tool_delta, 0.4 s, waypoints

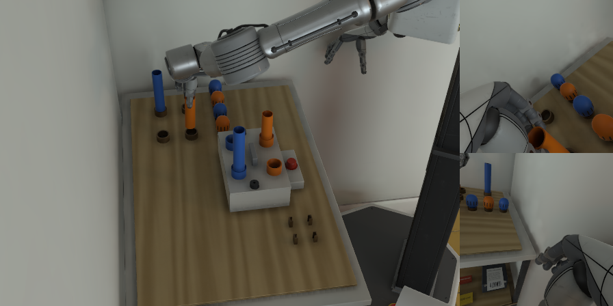R 368 1179 1704, -17 94 -28, -87 -1 49, 104, tips 9 -10 133, 25 112 135, 7 113 135, -11 113 131. L -126 1124 1458, -1 100 0, 8 0 -100, 22, tips 15 -30 134, 26 -69 136, 7 -69 135, -11 -44 67. Base. Camera 2079, -1 68 74, 100 1 0

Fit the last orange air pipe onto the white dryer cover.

R500500500500500500500t500500500i500500500m500500500r500500500 L540546438500501527485t503466487i497520493m499517493r500499495 B500500500
